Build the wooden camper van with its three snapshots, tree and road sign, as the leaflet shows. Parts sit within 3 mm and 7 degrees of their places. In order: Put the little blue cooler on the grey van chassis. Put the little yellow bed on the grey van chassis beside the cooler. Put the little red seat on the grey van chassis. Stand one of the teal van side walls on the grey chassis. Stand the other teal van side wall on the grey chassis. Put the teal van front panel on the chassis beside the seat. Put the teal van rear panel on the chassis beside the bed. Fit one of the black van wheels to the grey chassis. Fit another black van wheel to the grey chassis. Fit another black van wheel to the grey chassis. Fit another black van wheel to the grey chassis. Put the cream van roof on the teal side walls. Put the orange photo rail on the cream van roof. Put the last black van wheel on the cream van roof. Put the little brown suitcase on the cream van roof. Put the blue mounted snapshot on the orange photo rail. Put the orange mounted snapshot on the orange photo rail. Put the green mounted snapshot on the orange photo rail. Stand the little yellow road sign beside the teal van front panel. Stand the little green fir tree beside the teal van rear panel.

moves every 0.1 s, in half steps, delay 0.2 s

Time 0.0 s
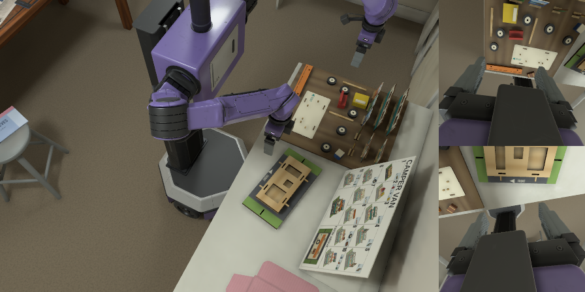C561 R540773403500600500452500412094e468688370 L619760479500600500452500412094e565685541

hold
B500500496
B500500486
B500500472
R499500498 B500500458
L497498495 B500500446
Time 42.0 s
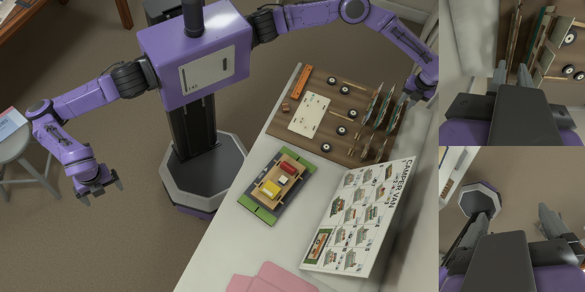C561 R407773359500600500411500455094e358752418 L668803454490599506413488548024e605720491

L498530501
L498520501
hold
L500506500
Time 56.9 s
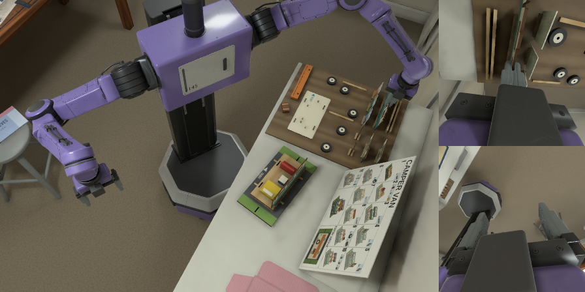C561 R407773359500600500411500455094e358752418 L657806461490599505413489547003e601708498

L444412466502504500500e465440510
L420416456501504502500
L400428447501506502500
L385442439
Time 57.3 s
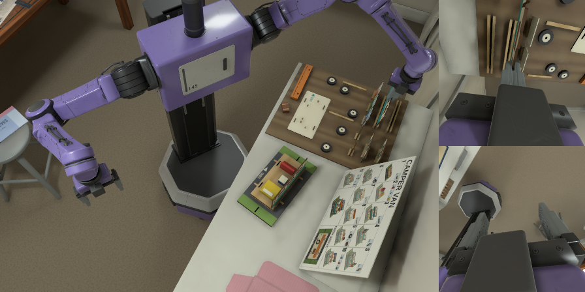C561 R407773359500600500411500455094e358752418 L652793457491599505413490548003e596699500

L376460433501506502500
L369474431501506502500
L365486428501506502500
L363490428500506502500
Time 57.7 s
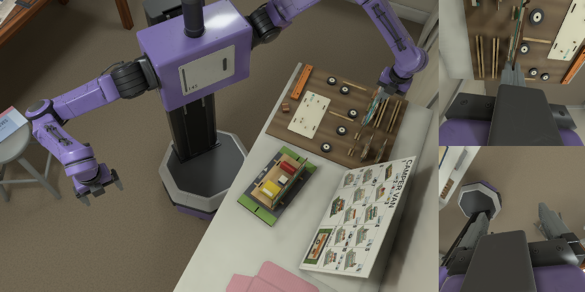C561 R407773359500600500411500455094e358752418 L634784447491599506415489551003e588689498

L363492428500506502500e462466468
L363492428500508502500
L363492428
L364494426500508502500
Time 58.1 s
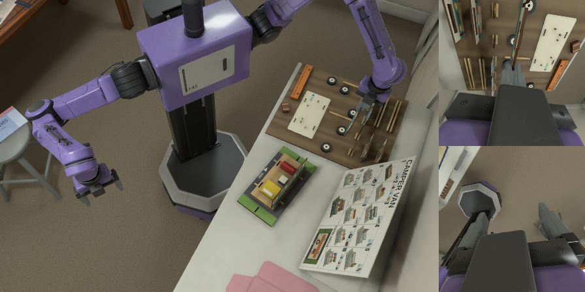C561 R407773359500600500411500455094e358752418 L613782436490599507416488554003e582683493

L364494426
L363498428500508502500
L363504428501506504500
L365514428501508504500
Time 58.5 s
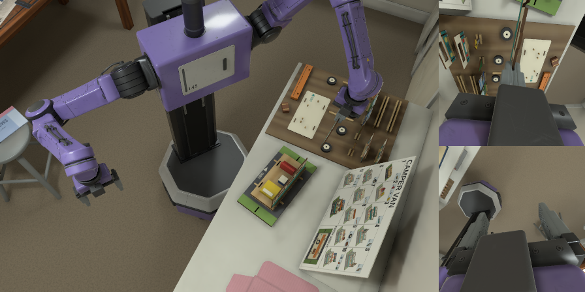C561 R407773359500600500411500455094e358752418 L592781424491599507419488557003e574679485

L365526428
L367534429500506502500
L367540429500506502500
L367544429500506502500
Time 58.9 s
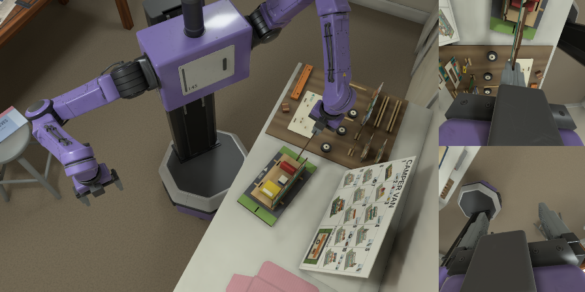C561 R407773359500600500411500455094e358752418 L572783413490599509421487560003e568678473

L369546429499506504500
L380548434499506504500
L401548441
L429548452498504501500
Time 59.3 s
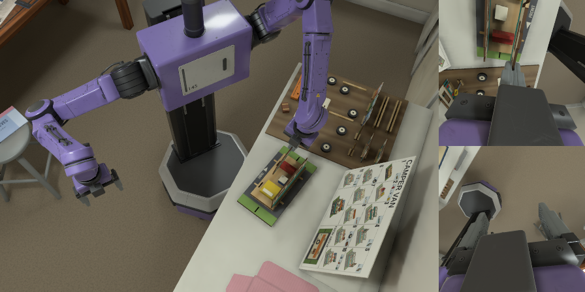C561 R407773359500600500411500455094e358752418 L551790402490599509423486562003e559681459

L457546465
L479540476
L494532484
L500520490
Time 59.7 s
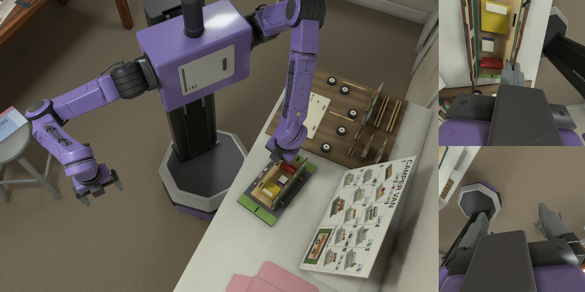C561 R407773359500600500411500455094e358752418 L541797394490599509424486564003e555687450

hold
hold
hold
hold
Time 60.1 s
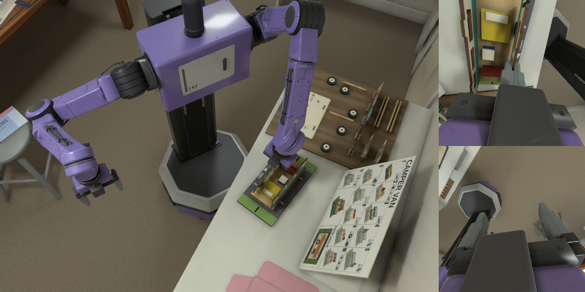C561 R407773359500600500411500455094e358752418 L540801393490599509424486564003e555688448

hold
L501504502
L501508502501502502500
L501512502
L501512502
hold
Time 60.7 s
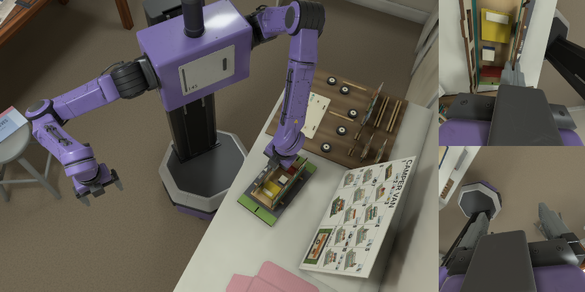C561 R407773359500600500411500455094e358752418 L540801393489599509425486564003e556689448

L500506500
L500502498
L503502497
hold
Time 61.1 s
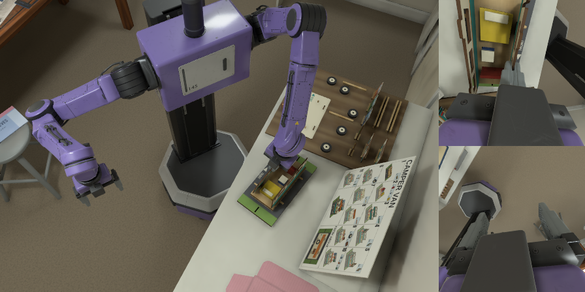C561 R407773359500600500411500455094e358752418 L541803393489599509425485564003e556690447

L503502497498498500500
L500502500495500495500
L497502503490500489500
L492504506487500485500
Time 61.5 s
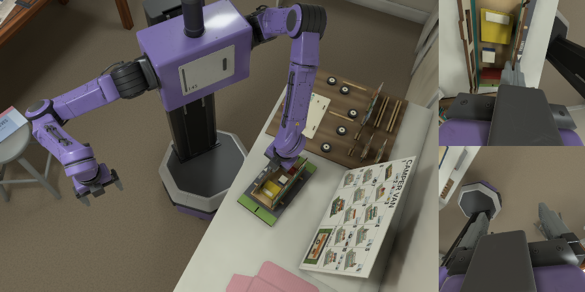C561 R407773359500600500411500455094e358752418 L541803393489599510425485564003e556690447

L489504510485500484500
L492506508489500487500
L494508507492500492500
L497508505
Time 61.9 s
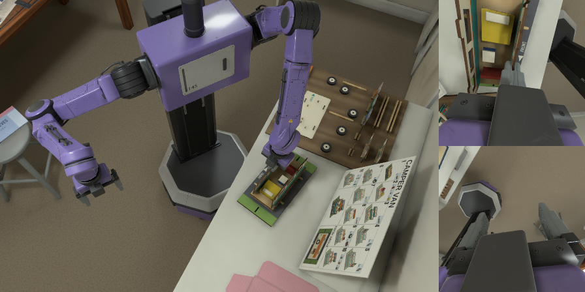C561 R407773359500600500411500455094e358752418 L540804394496600503424495565003e549686448

L497508503499500498500
hold
hold
L500502500
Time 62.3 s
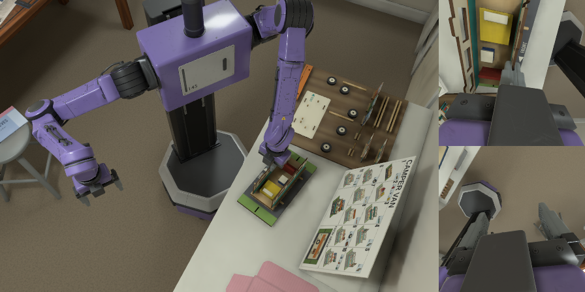C561 R407773359500600500411500455094e358752418 L539805394499600500424499565003e547686448

hold
hold
L500502500500500500512
hold
hold
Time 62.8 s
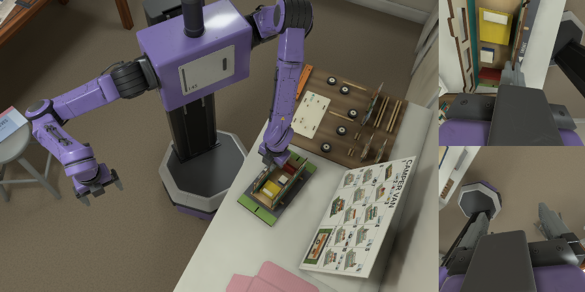C561 R407773359500600500411500455094e358752418 L539805394499600500424499565003e547686448

hold
L500496500
L500488500
L502474500
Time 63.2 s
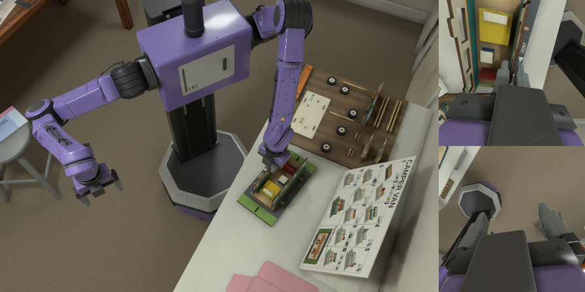C561 R407773359500600500411500455094e358752418 L539805394499600500424500565015e547686448

L506458501
L519448505500498500509
L541446510
L568456515500496500500
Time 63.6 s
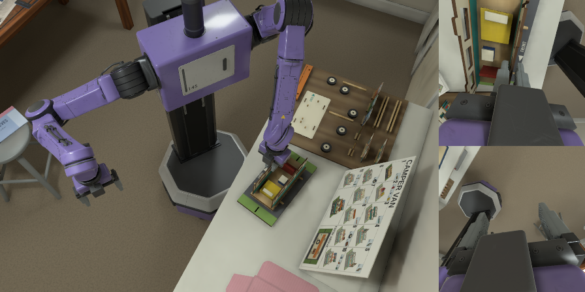C561 R407773359500600500411500455094e358752418 L539801394499600500424500565016e548683451

L596470519500494500500
L620484525500492500500
L633494528500492500500
L639500530500492500500
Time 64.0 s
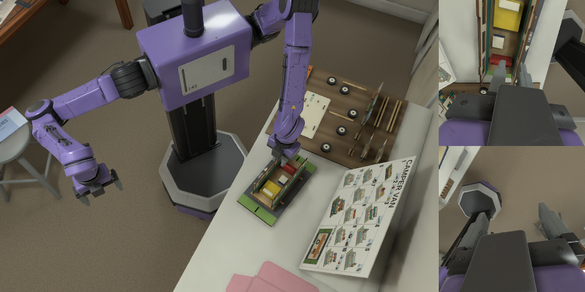C561 R407773359500600500411500455094e358752418 L550794397499600500422500563024e555680457

L641504530500492498500
L643506531500490498500
L643506531500490498500
L643506531500490498500
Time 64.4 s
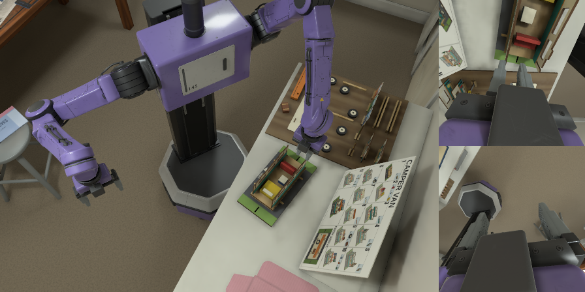C561 R407773359500600500411500455094e358752418 L572794401499600499420500559024e566682463

L643506531500492498500
L643506531500492498500
L643506531500492498500
L643508531500490498500
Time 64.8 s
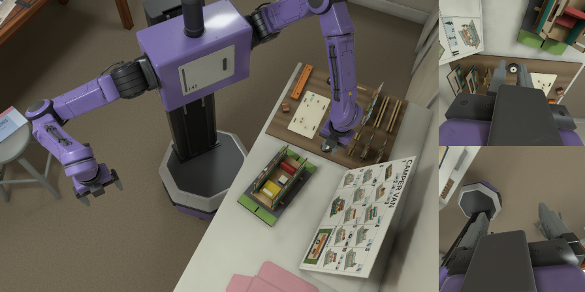C561 R407773359500600500411500455094e358752418 L594795406500600500417500555024e576686467

L643506531500490498500
L637510531500490498500
L629512529500492500500
L609518524500494500500
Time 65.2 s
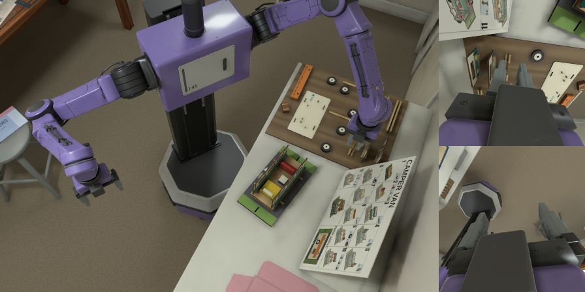C561 R407773359500600500411500455094e358752418 L614796410500600500414500552024e583691470

L584524518500494498500
L557526512
L530524505
L512518501
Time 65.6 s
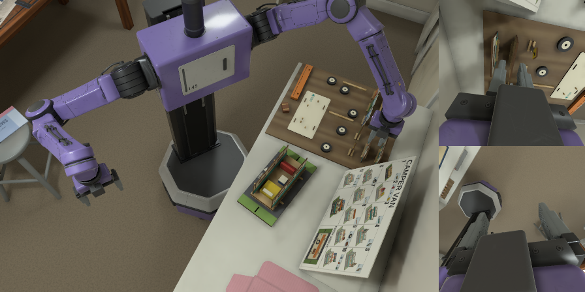C561 R407773359500600500411500455094e358752418 L634799415499600500412499548024e591700471

hold
hold
hold
hold
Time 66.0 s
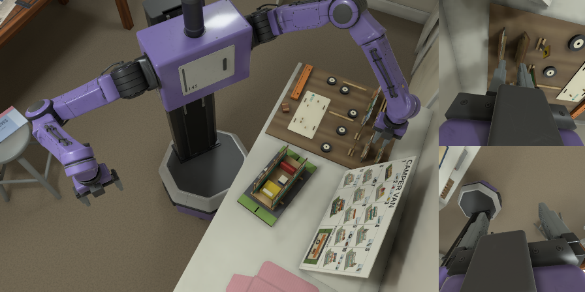C561 R407773359500600500411500455094e358752418 L636802415500600500412500547024e592701470

L507502498
L512504493
L521512489500500502500
L529520484500502502500
L529528484
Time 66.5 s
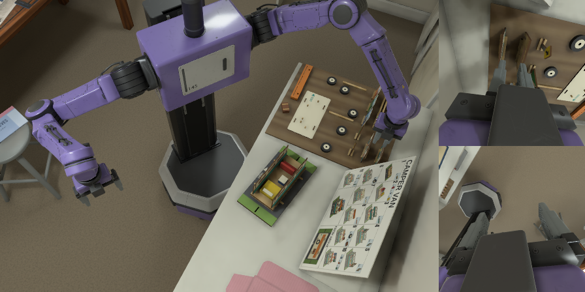C561 R407773359500600500411500455094e358752418 L637802415501600500412500547024e592703469

L526536486
L516540492
L509540496
L502532499
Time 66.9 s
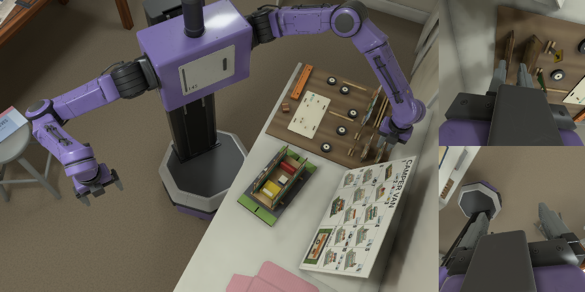C561 R407773359500600500411500455094e358752418 L641807412499600500412499548024e595710466

L500524500
hold
L500506500500500500476
L500502500
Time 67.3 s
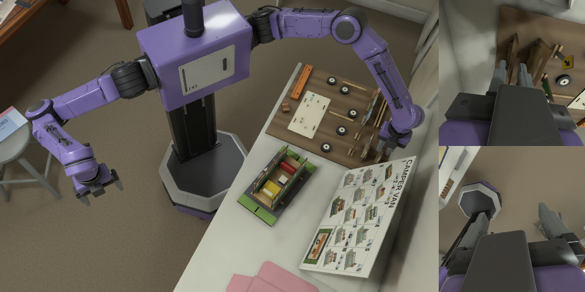C561 R407773359500600500411500455094e358752418 L642812412500600500412500548024e595712465

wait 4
L500500500
L500494500
L500484500
L498466500
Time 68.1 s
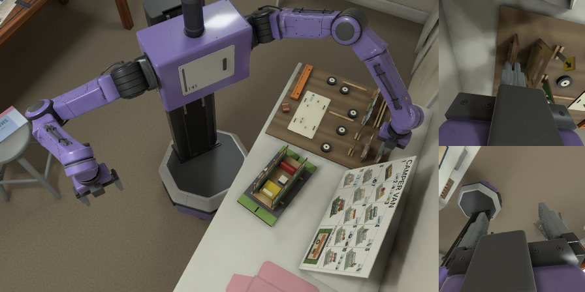C561 R407773359500600500411500455094e358752418 L642812412500600500412500548003e595712465

L496448501500502500500
L484428500500510500500
L467416498500522500500e486446534
L439414496500538500500
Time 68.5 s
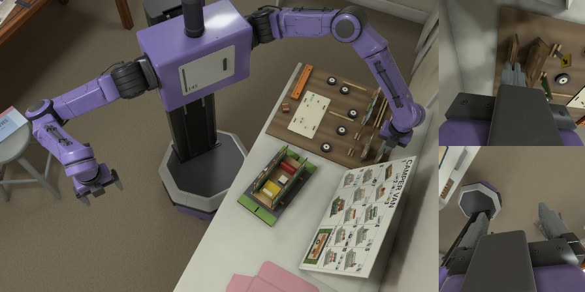C561 R407773359500600500411500455094e358752418 L642807412500600500413500548003e594708467

L413418493500554500500
L389432492500570500500
L370446491500582500500
L358460490502590500500
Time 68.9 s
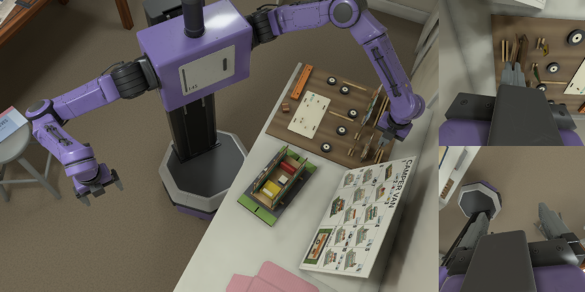C561 R407773359500600500411500455094e358752418 L632794411500600499424500565003e590698473

L352470489502594500500
L349474488502596500500
L348476490501596502500
L348476490500596502500
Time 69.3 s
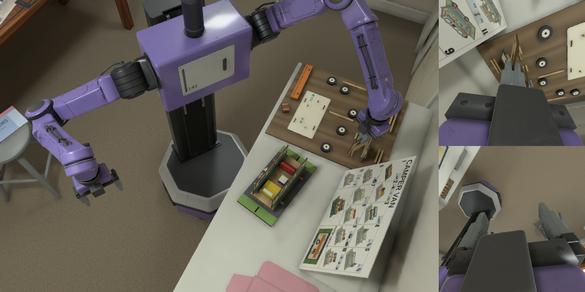C561 R407773359500600500411500455094e358752418 L611787409501600500463500593003e586690478

L348476490500596502500e489486510
L348476490500596502500e491490502
L352478489500594500500e492494492
L367486490500584500500
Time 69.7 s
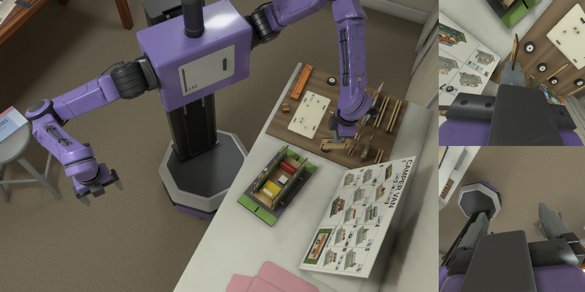C561 R407773359500600500411500455094e358752418 L587783407500600500515500599003e583687480

L387498491500570502500
L419512495501552502500
L448522496501534502500
L471526499
